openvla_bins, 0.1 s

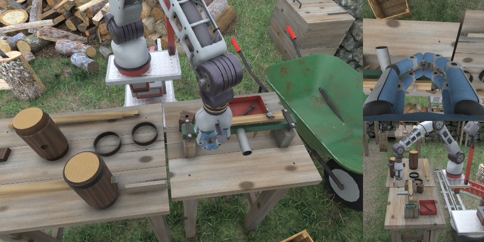R 88 60 675, 3 63 77, -98 15 -8, 0, tips 18 -7 146, 18 8 146, -18 7 146, -18 -8 146. Base. Camera 739, -3 -63 -78

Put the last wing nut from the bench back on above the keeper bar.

128 114 128 127 107 103 0 128 128 128 128 128 128 128 128 128 128 128 128 128 128 128
